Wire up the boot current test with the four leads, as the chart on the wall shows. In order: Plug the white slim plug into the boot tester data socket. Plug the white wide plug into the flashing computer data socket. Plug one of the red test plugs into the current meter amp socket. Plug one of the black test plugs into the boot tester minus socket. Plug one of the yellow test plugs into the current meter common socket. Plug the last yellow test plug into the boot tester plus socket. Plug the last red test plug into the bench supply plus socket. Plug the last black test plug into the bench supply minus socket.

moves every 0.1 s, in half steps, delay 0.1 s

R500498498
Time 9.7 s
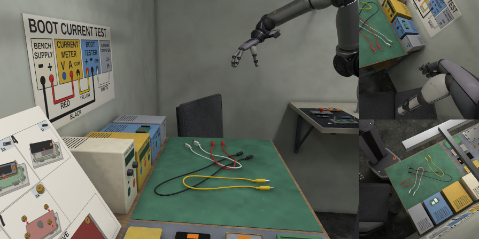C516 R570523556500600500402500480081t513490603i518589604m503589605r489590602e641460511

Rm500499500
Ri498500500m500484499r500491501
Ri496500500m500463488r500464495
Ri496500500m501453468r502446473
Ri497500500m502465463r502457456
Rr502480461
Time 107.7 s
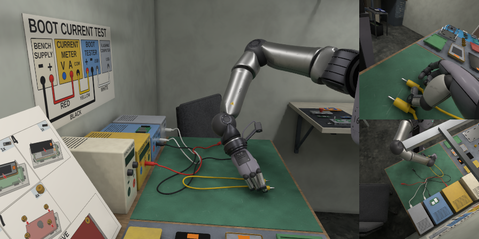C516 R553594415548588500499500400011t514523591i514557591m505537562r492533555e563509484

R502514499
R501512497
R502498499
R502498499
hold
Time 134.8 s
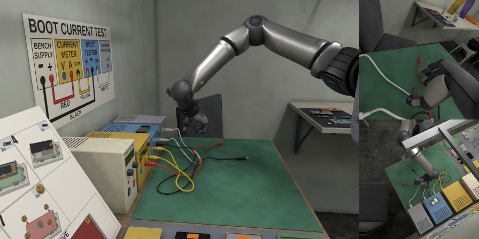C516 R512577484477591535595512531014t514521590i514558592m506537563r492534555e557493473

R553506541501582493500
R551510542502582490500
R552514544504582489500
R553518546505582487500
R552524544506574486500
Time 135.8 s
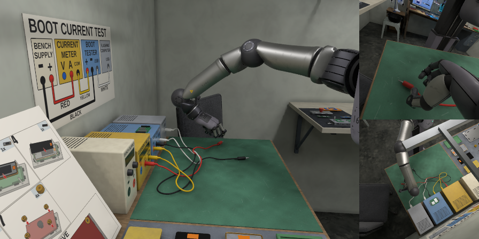C516 R533586502530588537577500436014t514521590i514558592m506537563r492534555e558509480

hold
hold
hold
R513516498500492500500
R521534499500486500500
R524542500500486500500
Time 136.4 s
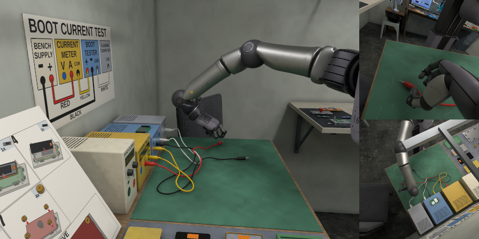C516 R534588502530588538578500438014t514521590i514558592m506537563r492534555e558509480

R515538499500490500500
R508528498
R504520498
R501510497
hold
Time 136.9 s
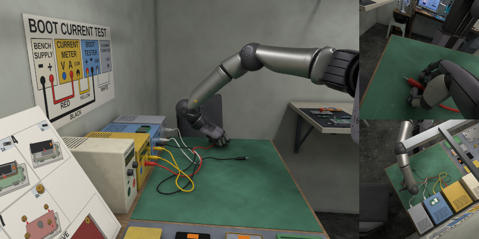C516 R537595502528588539582500442014t514521590i514558592m506537563r492534555e558512480

hold
Rt500504500i500496500
Rt500505500i500495500
hold
R502500499t500503500i501495500
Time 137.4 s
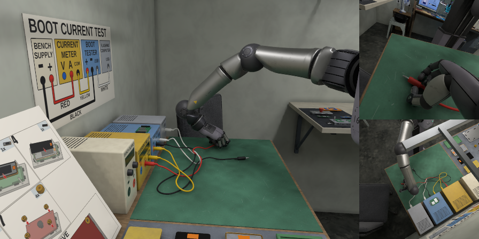C516 R536596502528588539582500443009t515524590i515554592m506537563r492534555e558512480

Ri501495500
Rt500502500i501495500
Rt500503500i501495500
Rt500503500i500495500
Rt500499500i500499500
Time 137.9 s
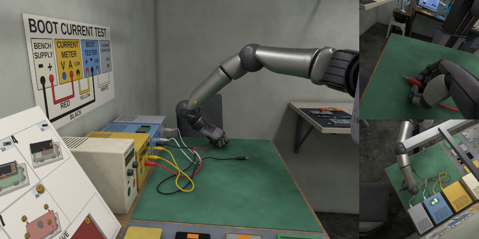C516 R536596502528588539582500442003t515526591i516548592m506537563r492534555e558512480

Rt500507496i501493495m500500499r500500499
R502496499t501515492i503487490m500500497r500500497
R500482496t502516492i503487491
R497464490500498500500t501510496i502492495m500500497
R492442475496484502500t501507497i501493497m500500497r500500498
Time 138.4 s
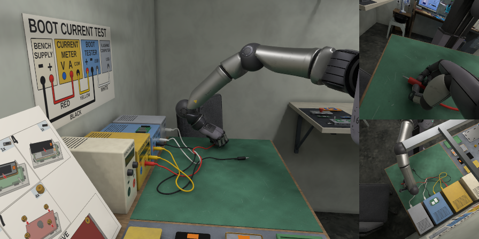C516 R536594502528588539582500443001t515528590i516546591m506537560r492534553e558511480

R484426457494468501500i501493496r500500498
R474424432490450503500m500500497r500500498
R468430415489438501500t501510496i501491496r500500498
R463444405489430501500t502511495i501490495m500500497r500500498
R460456404490428498500t502513494i501488493r500501498
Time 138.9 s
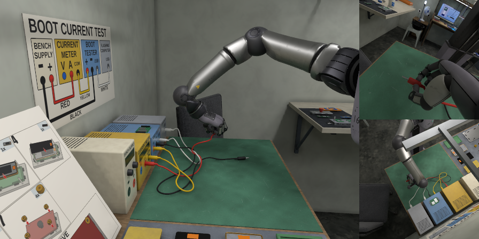C516 R530578487511591540597498477001t514528590i516546591m506537555r492534550e560497478

R459466404494428496500t503515492i503486491m500500498r500501498
R459474404496428495500t503517491i504485490m500501498
R459478404498428496500t503519489i503483488r500501499
R458484403500428496500t503521487i504482486r500501499
R458488403503428496500
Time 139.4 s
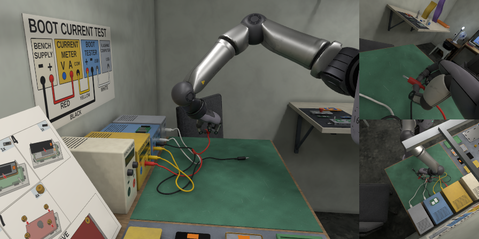C516 R520573466491592538594495533001t515528590i516546592m506538553r492536547e553489465

R456492399505428496500
R453494396506428495500t503520487
R449496394509428496500
R444502387510428497500
R441506382511428499500t502516490i503484489r500501499
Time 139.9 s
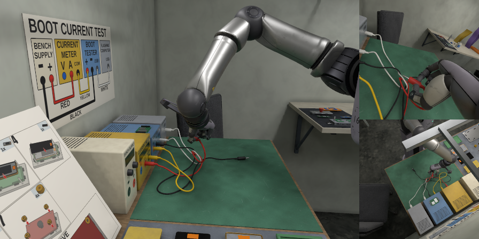C516 R508572442474591534561489578001t515528590i516546592m506538553r492536547e545488446

R434512376510432502500t502512494i503488493m500500499
R430518372508438503500t502511494i502489493
R426530374505448506500t502513493i503487492
R426536382503460507500t502516491i503485490
R433542406500474509500t503518489i504484488m500500501
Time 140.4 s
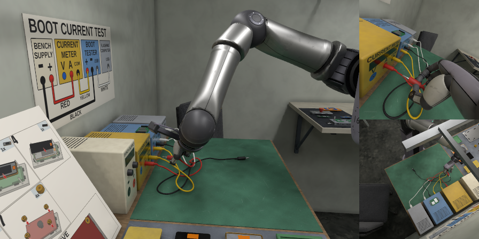C516 R493576417460588525524484596001t515528590i516546592m506538552r492537546e541493429

R443542432499484507500t503519488i504482487r500500501
R457540461t503520487i504481485
R469532482
R484520494499500503500t503519488i504483487
R493508499t502514492i503486491m500500499r500500499
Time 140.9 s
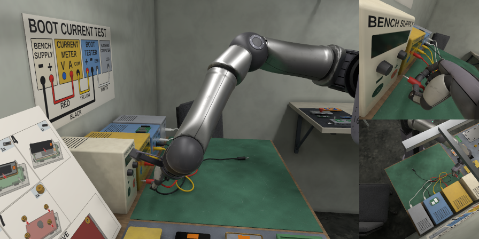C516 R481585405455587521515485598001t515528590i516546592m506538553r492537547e538507415

Rt502509495i502490494
Rt501509495i502491494
hold
Ri502491495m500500501
hold
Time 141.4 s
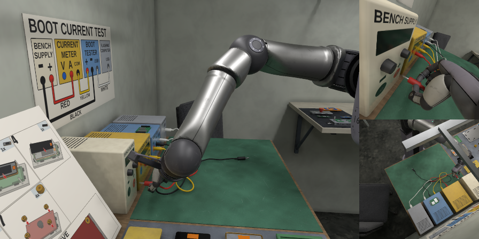C516 R481586405454587521515485598002t515528590i516546591m506538552r492537546e538507415

hold
R496498500497500495500
R489498501497502488500
R486498502
R487498502
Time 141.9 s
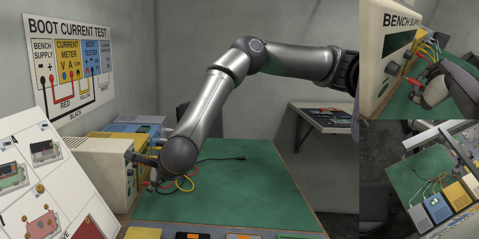C516 R480586405458589520515486598002t515528590i516546592m506538553r492537546e538508415

R487498502
R487498500
hold
R496498500
hold
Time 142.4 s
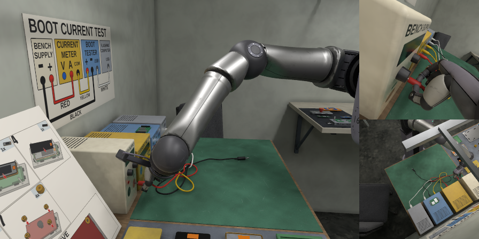C516 R477586405459589520516486598002t514528590i516546592m506538553r492537546e538510415

Rt502512494i502489493r500500501
Rt503514493i503487492
Rt503517490i503484488
R493498499t504520488i504482486
R488498497t504522487i505481485
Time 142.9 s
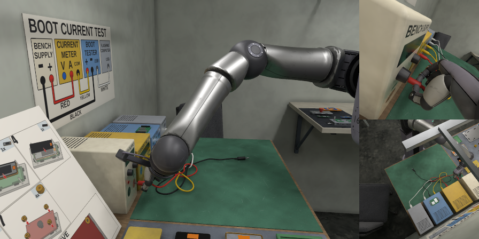C516 R477586405459589520515486598001t514528590i516546592m506538553r492537547e538510415

R481500498
R479500499i505480484
R478498500
R478498500
R479500499
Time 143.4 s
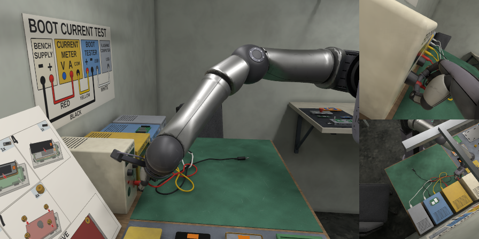C516 R474586405460589520516485598001t513529590i515547592m506538553r492537547e538513413

hold
R491500500
R498498501
hold
hold
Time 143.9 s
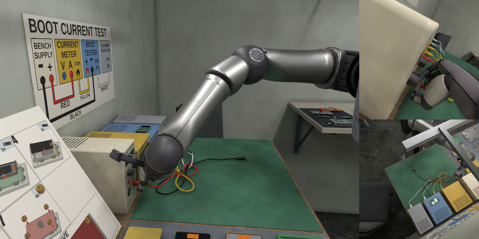C516 R474586405459589520515486598001t513529590i515546592m506538553r492537547e538513414

hold
R500500500
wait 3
R500500500
hold
hold
Rt503521486
Rt503520487i505481485
Rt501510495i502489494
Rt500499500i500499500
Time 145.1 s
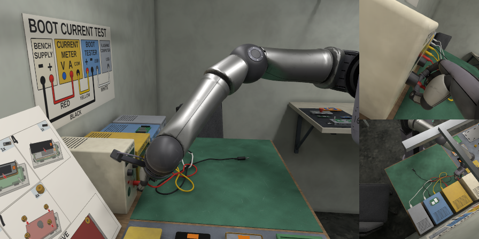C516 R474586405459589520515486598001t514529590i516546592m506538553r492537547e538512414

Rt500498500i500501500
R499500498t500497500i499503500
Rt500497500i499504500
Rt500492501i498510499m500499503r500499502
Rt500494501i499511499m500499506r500498505
Rt500497500i499506499m500498506r500498505
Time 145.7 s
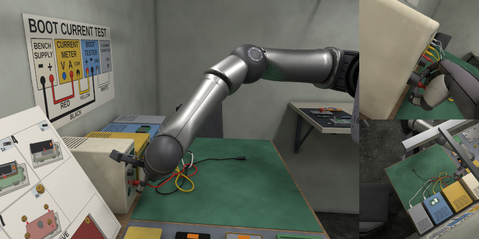C516 R474586405459589520515486598009t514523591i515552592m506538553r492536547e538512414

Rm499500506r500498505
Ri500499500r500499504
R508490503m500500503
R519478507
R540466523498508501500m500500501r500500501
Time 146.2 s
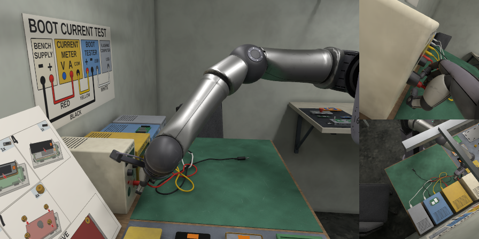C516 R475585406459589520515485598014t513520591i514558591m505536562r492534555e538510415

R566460541494518501500
R587462560487536504500
R599470572479554508500
R598478575477568509500
R590484572476574509500
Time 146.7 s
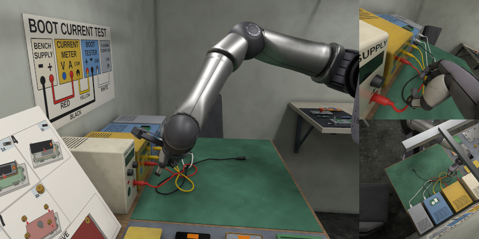C516 R491578417461589521538495592014t514521591i514558591m505537562r492534555e540496431

R579490564478576510500
R571494559480578510500
R566496555482578509500
R560498551484578508500
R556498548487578504500
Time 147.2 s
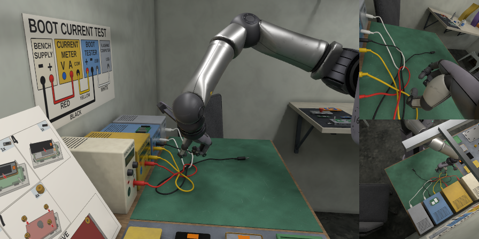C516 R506576430466590527579512560014t514521591i514558591m505537562r492534555e543492446

R554500547488580503500
R552500544489580501500
R549500543491578500500
R549502543492578497500
R547502542493578495500
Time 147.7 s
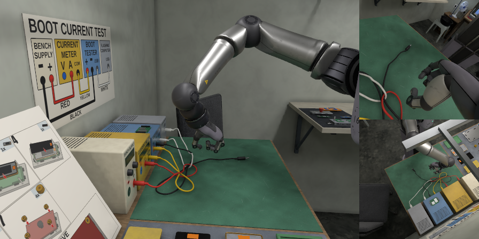C516 R518576442483593534598518502014t514521591i514558591m505537562r492534556e550493462

R545504543493578495500
R545504543494578492500
R545506543493578490500
R545508543494578487500
R543508544495576485500
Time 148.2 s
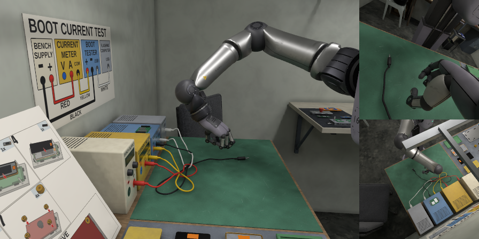C516 R529578452508595531582512444014t514521591i514558591m505537562r492534555e560496478

R544510545496576482500
R547514546499574479500
R548520548501574475500
R546528545502564477500
R539536539502548481500
